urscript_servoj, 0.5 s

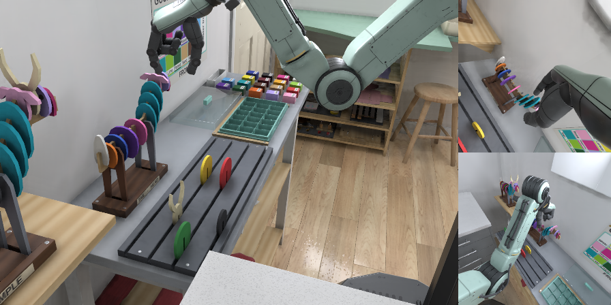R joints -14 34 110 -4 -105 -9, 682 148 273, 7 -12 -99, 95 32 3, 32, tips 19 21 149, 19 92 150, 8 52 89, -13 48 79. Torso joints 659. Base. Camera 343 1002 580, 21 -84 -50, -97 -26 3
servoj([-0.2460, 0.5994, 1.9226, -0.0653, -1.8393, -0.1618])
rq_move(184)
set_thumb([0.019, 0.021, 0.149])
set_index([0.019, 0.092, 0.150])
set_middle([0.008, 0.052, 0.089])
set_ring([-0.013, 0.048, 0.079])
set_torso([0.659])
set_base([0.000, 0.000, 0.0000])

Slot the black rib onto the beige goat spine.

servoj([-0.3378, 0.4750, 2.0278, 0.1262, -1.8282, -0.3303])
rq_move(183)
set_middle([0.008, 0.052, 0.090])
set_ring([-0.014, 0.048, 0.079])
